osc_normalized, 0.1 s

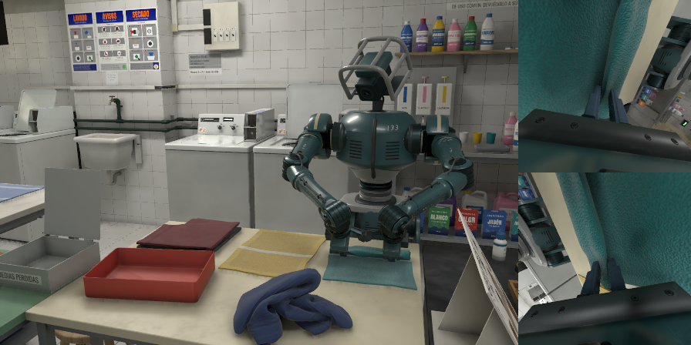R 452 -58 848, -64 1 -77, 77 -1 -64, 16. L 447 87 846, -65 0 -76, -76 -1 65, 16. Base. Camera 1801 116 1397, -93 -31 -22, -31 95 -2

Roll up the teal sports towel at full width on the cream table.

[0.019, 0.003, 0.008, -0.005, -0.022, 0.002, 0.64, 0.016, 0.001, 0.008, -0.002, -0.032, 0.000, 0.65, 0.000, 0.000, 0.000]
